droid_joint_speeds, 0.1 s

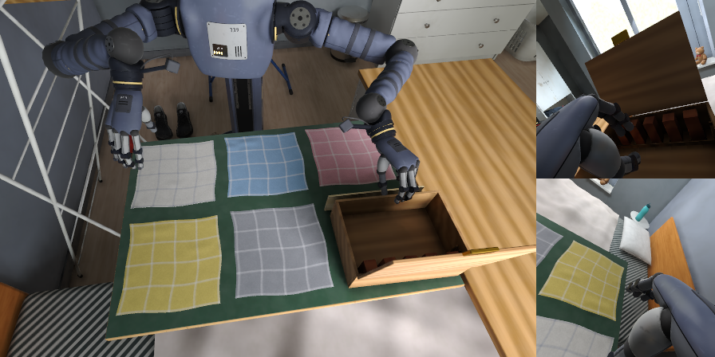R joints 91 35 -66 104 -118 97 -119, 569 -123 240, 0 0 -100, 100 0 0, 96, tips 15 -12 123, 21 106 124, 4 106 125, -13 107 122, -28 104 102. L joints 42 78 -40 110 24 -61 83, 596 486 163, 51 10 -85, -68 -57 -47, 30, tips 15 -24 124, 24 -70 125, 6 -70 125, -10 -40 66, -21 -39 60. Torso joints 578. Base. Camera 1029 219 799, -57 -5 -82, -10 100 0

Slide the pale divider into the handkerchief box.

[0.00, 0.00, 0.00, 0.00, 0.00, 0.00, 0.00, 0.00, 0.000, 0.000, 0.000, 0.000, 0.000, 0.000, 0.000, 0.000, 0.000, 0.000, 0.000, 0.000, 0.000, 0.000, 0.000, -0.32, 0.58, -0.12, 0.28, -0.04, 0.71, 0.01, 0.69, 0.000, 0.000, 0.000, 0.000, 0.000, 0.000, 0.000, 0.000, 0.000, 0.000, 0.000, 0.000, 0.000, 0.000, 0.000, 0.000, 0.000, 0.000, 0.00]
